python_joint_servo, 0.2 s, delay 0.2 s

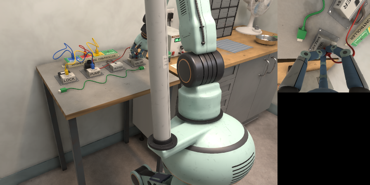R joints 13 9 126 56 9 -66, 461 -88 860, 49 -2 -87, 87 0 49, 5, tips 0 -2 142, 14 6 146, -13 5 146. Torso joints 161. Base. Camera -489 557 1317, 70 -49 -52, -56 -83 3
arm.servo_j([0.229, 0.157, 2.207, 0.984, 0.153, -1.156])
arm.gripper.move(0.005)
arm.move_thumb(0.000, -0.002, 0.142)
arm.move_index(0.014, 0.006, 0.146)
arm.move_middle(-0.013, 0.005, 0.146)
torso.move(0.161)
base.move(0.000, 0.000, 0.000)

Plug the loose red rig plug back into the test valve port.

arm.servo_j([0.307, 0.176, 2.148, 1.066, 0.341, -1.479])
arm.gripper.move(0.029)
arm.move_thumb(0.000, -0.022, 0.146)
arm.move_index(0.019, 0.011, 0.146)
arm.move_middle(-0.019, 0.011, 0.146)
